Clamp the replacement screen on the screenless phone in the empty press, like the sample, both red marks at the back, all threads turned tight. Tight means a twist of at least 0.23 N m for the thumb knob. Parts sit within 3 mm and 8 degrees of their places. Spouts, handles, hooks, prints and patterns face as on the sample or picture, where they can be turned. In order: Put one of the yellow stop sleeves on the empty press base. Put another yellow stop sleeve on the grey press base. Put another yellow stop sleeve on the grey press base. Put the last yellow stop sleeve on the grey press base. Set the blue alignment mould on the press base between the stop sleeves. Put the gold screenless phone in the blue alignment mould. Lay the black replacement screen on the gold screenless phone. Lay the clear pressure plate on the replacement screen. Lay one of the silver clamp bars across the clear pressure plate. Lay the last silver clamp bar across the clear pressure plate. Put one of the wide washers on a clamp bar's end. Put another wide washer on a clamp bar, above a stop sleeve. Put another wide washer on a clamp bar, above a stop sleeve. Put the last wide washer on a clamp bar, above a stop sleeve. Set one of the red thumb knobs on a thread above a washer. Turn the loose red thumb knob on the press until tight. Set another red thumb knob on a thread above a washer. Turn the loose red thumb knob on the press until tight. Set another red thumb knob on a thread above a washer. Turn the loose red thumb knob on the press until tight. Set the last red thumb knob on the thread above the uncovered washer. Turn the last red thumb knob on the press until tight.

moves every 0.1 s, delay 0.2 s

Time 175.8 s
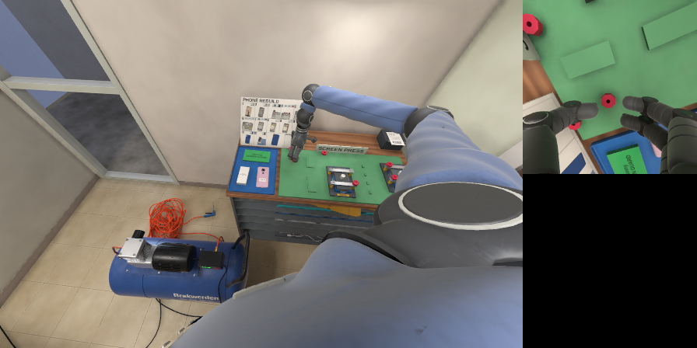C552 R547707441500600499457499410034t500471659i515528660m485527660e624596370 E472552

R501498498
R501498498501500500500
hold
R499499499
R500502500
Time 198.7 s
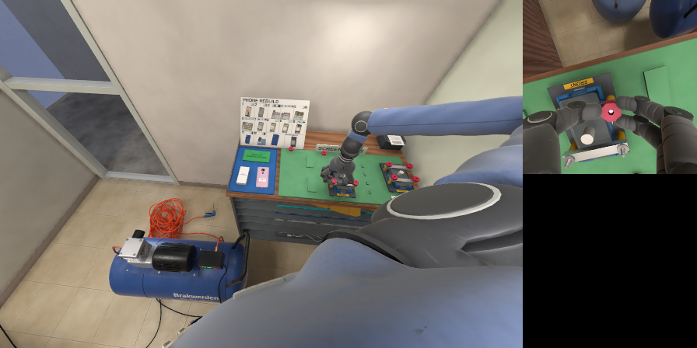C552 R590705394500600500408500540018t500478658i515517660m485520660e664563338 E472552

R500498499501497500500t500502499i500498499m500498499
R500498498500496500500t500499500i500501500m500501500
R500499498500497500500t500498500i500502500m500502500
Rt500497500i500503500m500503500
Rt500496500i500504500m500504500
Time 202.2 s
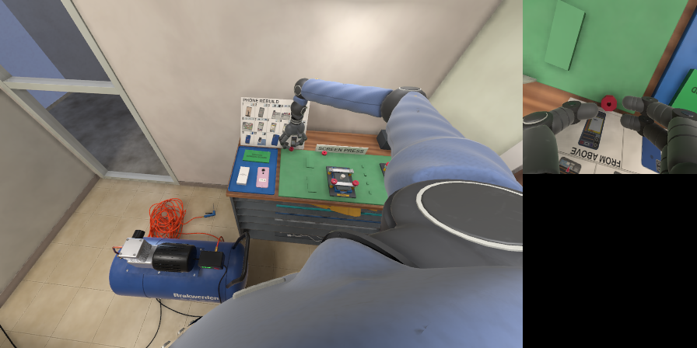C552 R544709463500600500402500481034t500471659i515528661m485527660e607589383 E472552

R502509501
R501511499
R499512498
R499510498
R500508498
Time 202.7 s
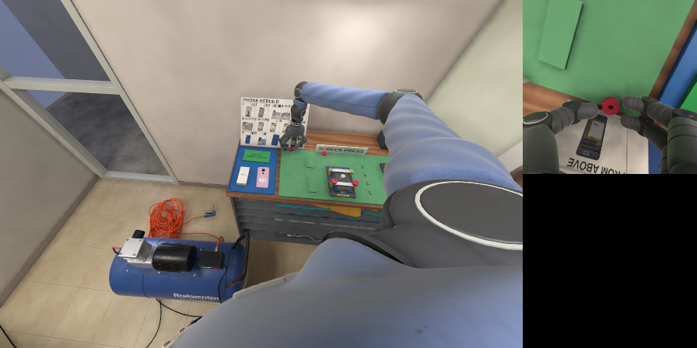C552 R544714464500600500402500482034t500471659i515528661m485527660e606592382 E472552

R500505499
hold
hold
Rt500505500i500495500m500496500
Rt500506500m500495500
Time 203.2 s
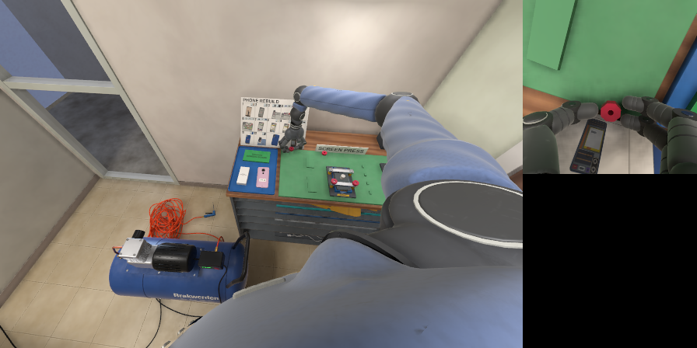C552 R545718464500600500402500482034t500471659i515528661m485527660e605593382 E472552

R500498498i500494500m500495500
Rt500503500i500494500m500495500
Rt500497500i500494500m500499500
Rt500499499i500500499m500499499
Rt500501499i500501499m500499499
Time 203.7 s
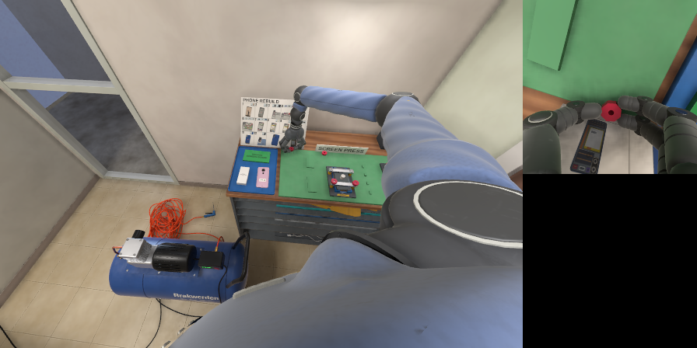C552 R545718464500600500402500482022t500476659i515519661m485522661e605593382 E472552

Rt500502499i500501499
Rt500503499i500498499m500497499
hold
hold
Rt500503499m500497499
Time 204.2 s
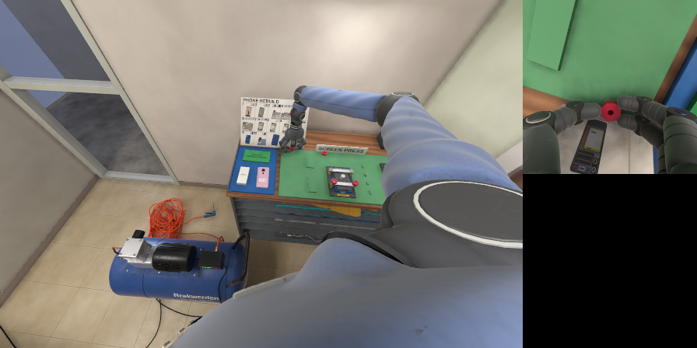C552 R545718464500600500402500482021t500476658i515519659m485521660e605593382 E472552

Ri500498499m500496499
Rt500504499
R500498498i500497499
Rm500496499
hold
R500498499
R500497499
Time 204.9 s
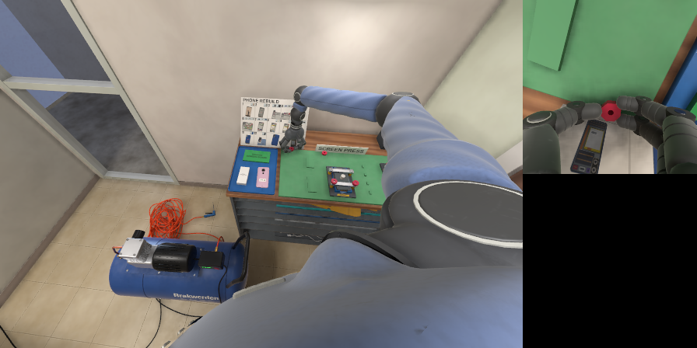C552 R545718464500600500402500482020t500477658i515518659m485521660e605593382 E472552

R500494499500499500500
R500489498500497500500
R500483498500492500500
R501479497500487500500
R503475495500482500500
R505472492500478500500t500504498i500497499m500495498
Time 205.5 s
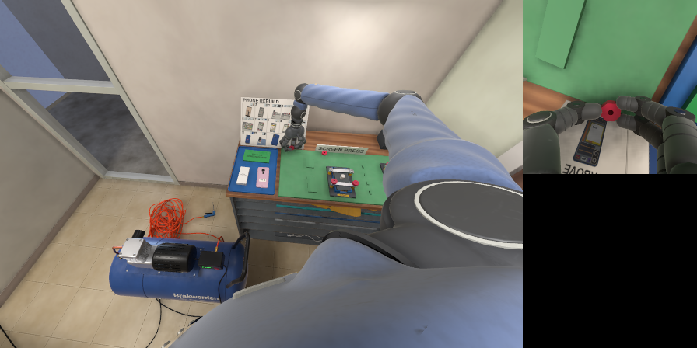C552 R545713464500600500403500474020t500477658i515518659m485521660e607590382 E472552

R511471486500475500500t500505498i500496499
R517473479500471499500m500494498
R524479472500467500500
R528487467500465500500t500506498i500496498
R533494462499463500500e536486478
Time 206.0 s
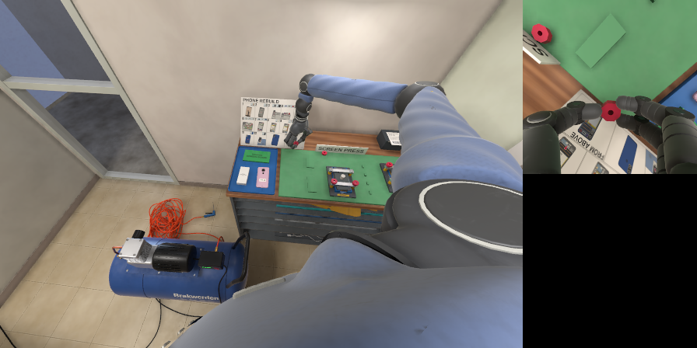C552 R551699457501600501426501433019t500477658i515518660m485521660e621581377 E472552

R534497461499461500500e536485476
R534498461499460500500e535484475
R534499461499460500500
R534498461500461500500
R534498461500461500500
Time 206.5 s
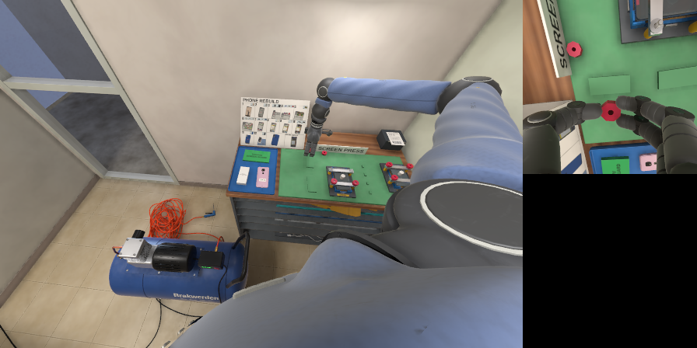C552 R568697438500600501488501401019t500477658i515518659m485521661e641572363 E472552

R534499461499461500500
R532500462499462500500
R527503469500468500500
R520504476500475500500
R510503487499486500500
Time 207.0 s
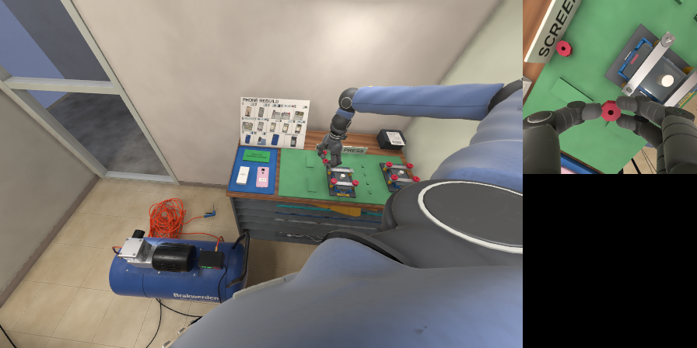C552 R586698418500600501556501417019t500477658i515518659m485521661e656565348 E472552

R503500495
Rt500505498
Rt500504499i500497499m500495498
R500498500
R504499505
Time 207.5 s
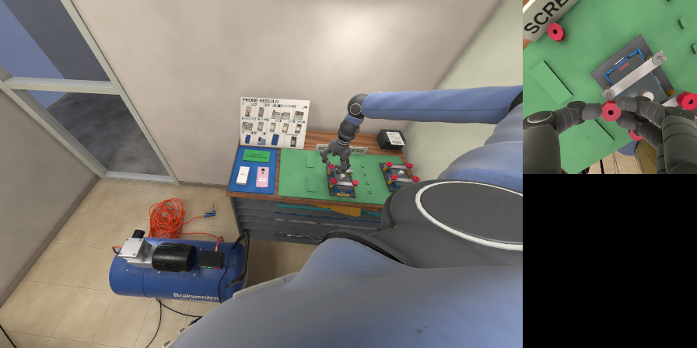C552 R590699414500600500569500428019t500477658i515518659m485521661e658564345 E472552

R507500509
R505502507
R502502502
R500502499
R499502498
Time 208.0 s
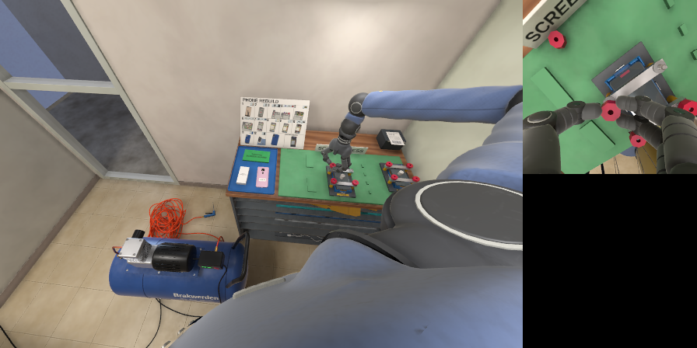C552 R592700417500600500569500428020t500477659i515518660m485521661e657565346 E472552

R499502498
R500502498
hold
hold
hold
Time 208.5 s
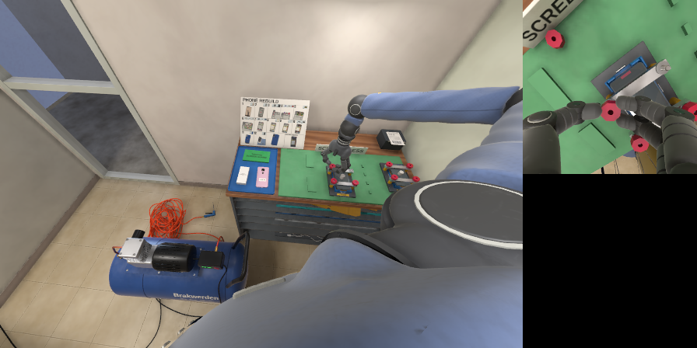C552 R593702417500600500569500428020t500477659i515518660m485521660e657565347 E472552

R499500499
R499502499
R499502499500504500500
R500500499500512500500
R500498499501527500500
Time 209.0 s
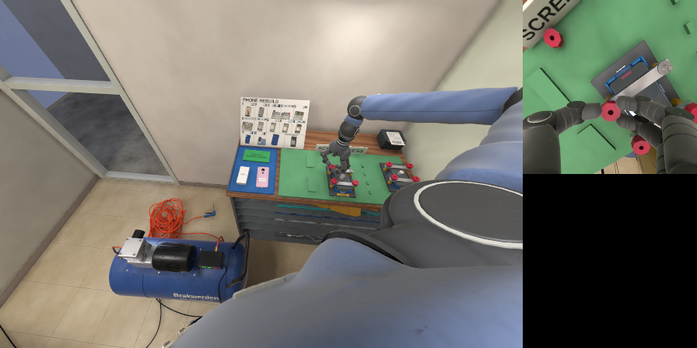C552 R592704417500600500567500426020t500477659i515518660m485521661e657566347 E472552

R500498499501541500500t500505497i500496498m500494497
R501498499500548500500t500506497
R501498499500549500500
R500498499500549500500e498498503
R500498499500549500500m500493497
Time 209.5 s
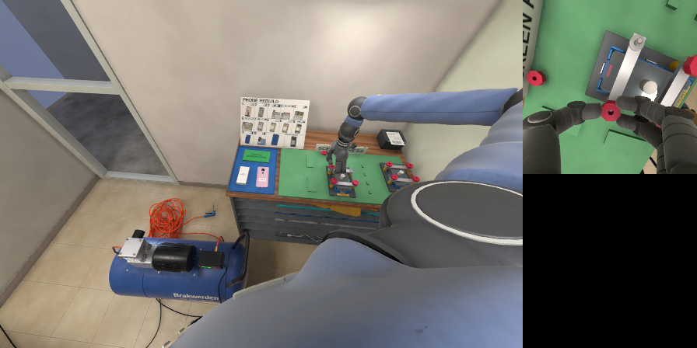C552 R593704417500600500502500400019t500478659i515518660m485521660e657566347 E472552

R500498500500549500500
R501498499500549500500
R501498499500546500500
R500498499500537500500
R500498500500525500500t500503498i500496498m500495498
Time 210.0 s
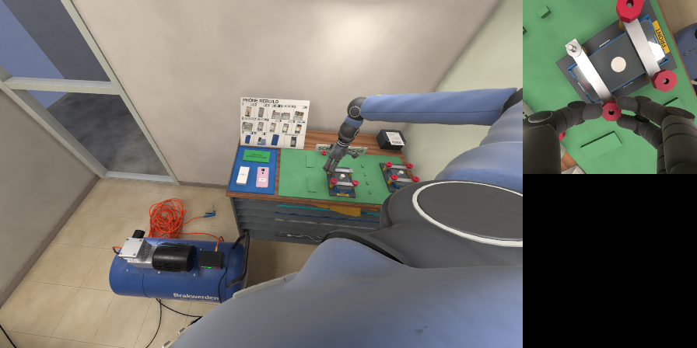C552 R593704417500600500423500436019t500478658i515518660m485521660e657566347 E472552

R500498500500514500500t500501500i500499500m500498500
R500498500500506500500t500499500i500501500m500501500
R500498500500503500500t500498500i500502500m500502500
R500497500500503500500t500496500i500503500m500503500
R500492500t500496500i500504500m500503500
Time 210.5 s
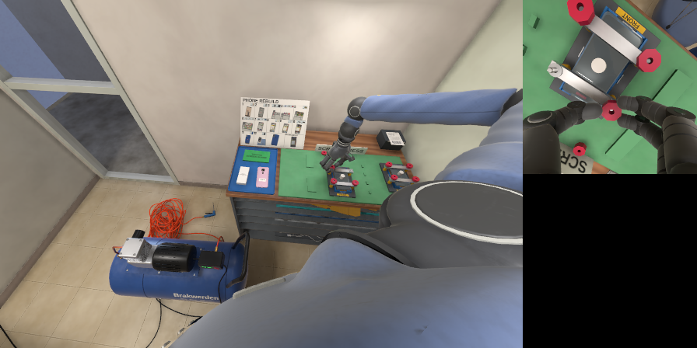C552 R593704417500600500409500458022t500477659i515520660m485523661e657566347 E472552

R499488499m500503499
R497487497i500502499
R494490495m500500499
R490495495
R489499495i500501500
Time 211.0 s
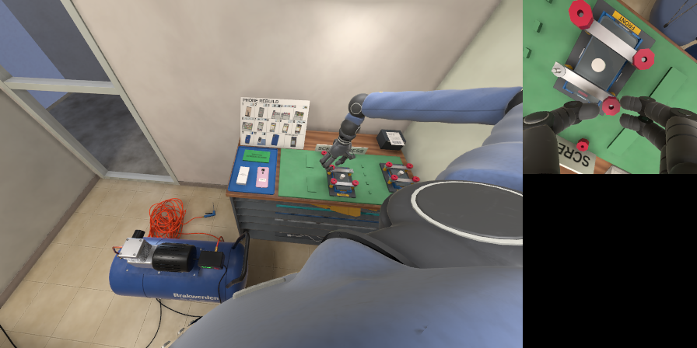C552 R592700416500600500408500460030t500473659i515524660m485526660e658565346 E472552

R493502496
R497503497
R499502498
hold
hold
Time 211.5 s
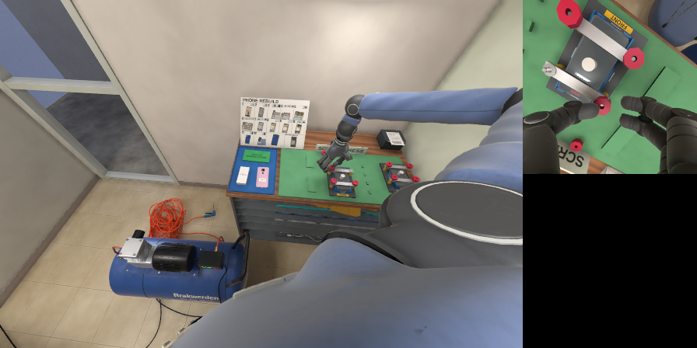C552 R589701415501600500408500460030t500473658i515525660m485526660e657566347 E472552

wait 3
R499500498
Rt500501500
hold
hold
R499500497
R499500489
R497501483
R490501486t500500501
R483501494
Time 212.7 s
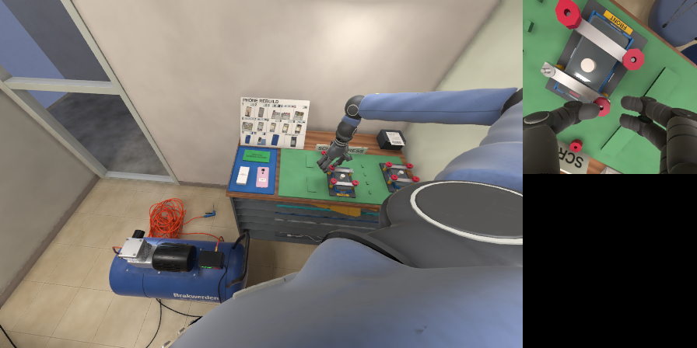C552 R589701413501600500409501459029t500474658i515525660m485526660e658565346 E472552

R482502506
R489502515t500500502
R501502518t500499502
R512502513
R518502502t500497503
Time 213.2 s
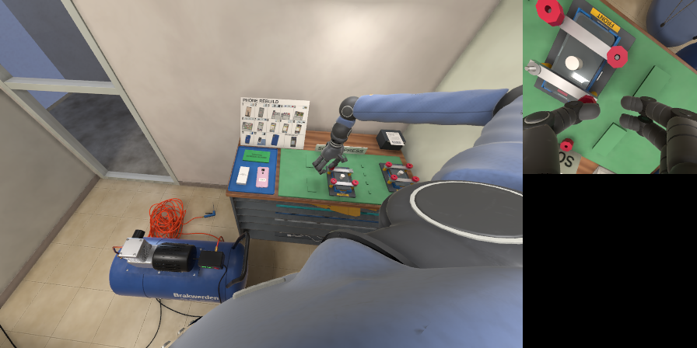C552 R583702415501600500409501460028t500475657i515525660m485526660e654568350 E472552

R518501491t500495504
R510501481
R499502478t500494504
R488502484
R482503493t500496503
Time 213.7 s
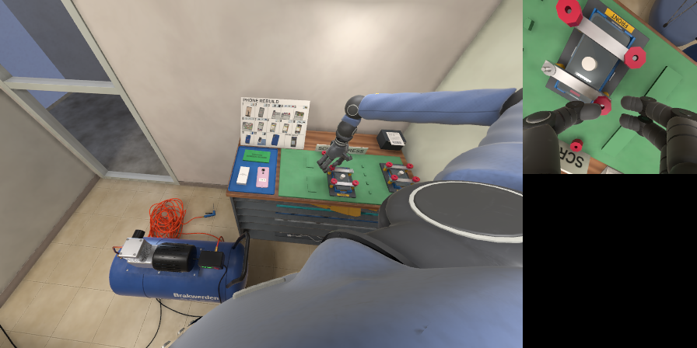C552 R589701413501600500409501459029t500474658i515525660m485526660e658566346 E472552

R482503505
R488503514
R500503517t500500503
R511502514t500500503
R518501503
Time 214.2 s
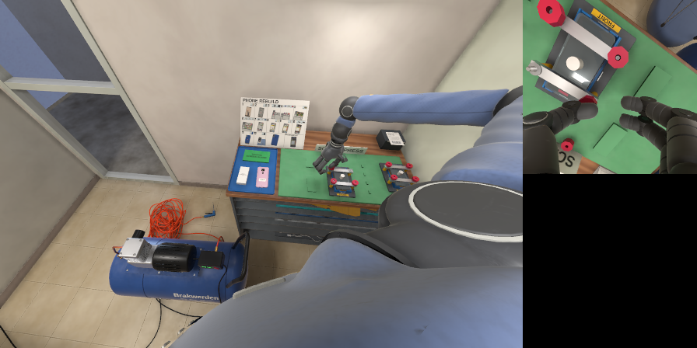C552 R583701415501600500409501460031t500472658i515525660m485526660e654569350 E472552

R518501492
R510502481t500495503
R499502478t500495503
R488502483
R482502493
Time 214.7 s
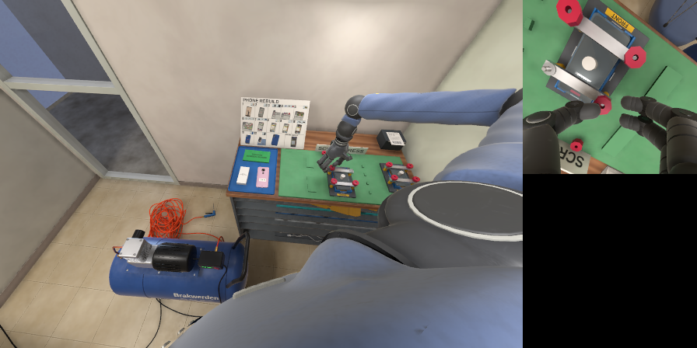C552 R589701413501600500409501460030t500473659i515525660m485526660e658566346 E472552

R482503505
R488503514t500500502
R499502517t500501502
R511502513
R518502502t500499502
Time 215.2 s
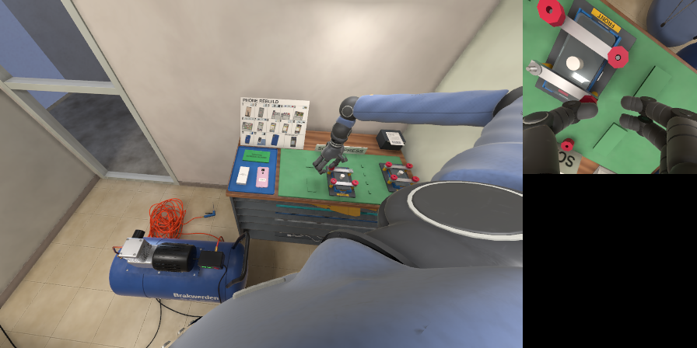C552 R583701415501600500409501460031t500472659i515525660m485526660e654569350 E472552

R519501491
R511501482t500496502
R499502479
R487502484t500496502
R481502493
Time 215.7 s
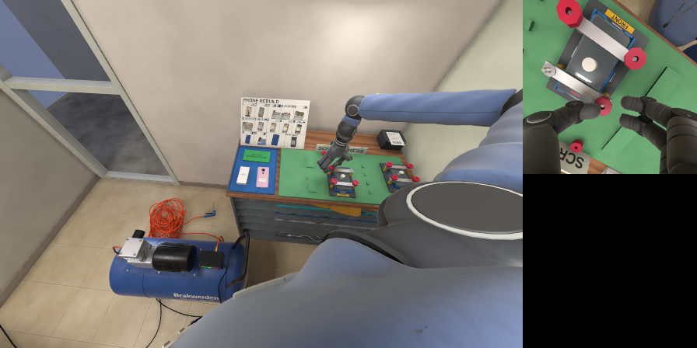C552 R590702413501600500409501459030t500473659i515525660m485526660e658566346 E472552

R482502505t500499502
R489503515t500500502
R500502518t500501502
R511502513t500500502
R518502502
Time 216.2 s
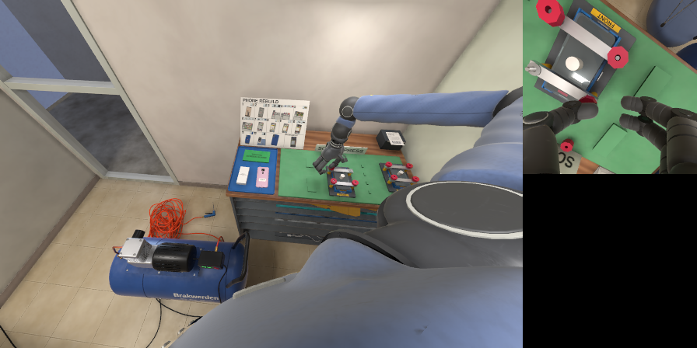C552 R583702415501600500408501460031t500472659i515525660m485526660e654569350 E472552

R518501491
R510501482t500496503
R499502478t500496503
R488502483t500496502
R482502493t500497502
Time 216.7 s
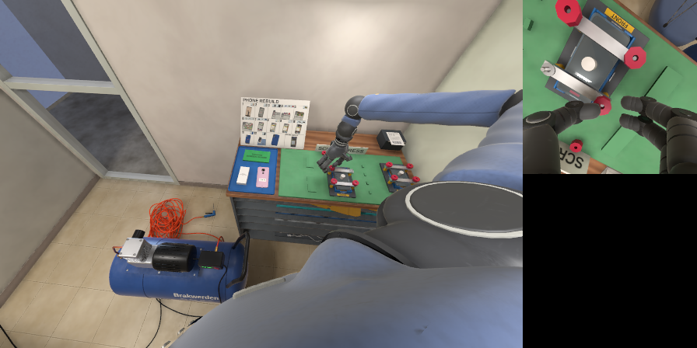C552 R589702414501600500409501460029t500474659i515525660m485526660e658567346 E472552

R482503506
R488503515t500500502
R500502517t500501502
R511502513
R517502502
